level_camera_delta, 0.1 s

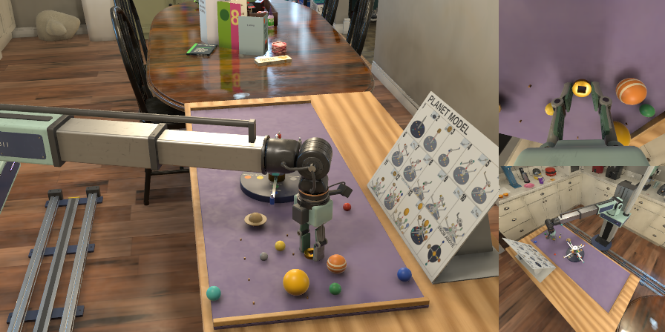R 124 794 1102, 0 100 0, 61 0 -79, 32. Camera 819, -1 47 88, 100 2 0

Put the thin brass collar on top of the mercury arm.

R499478506500501500468
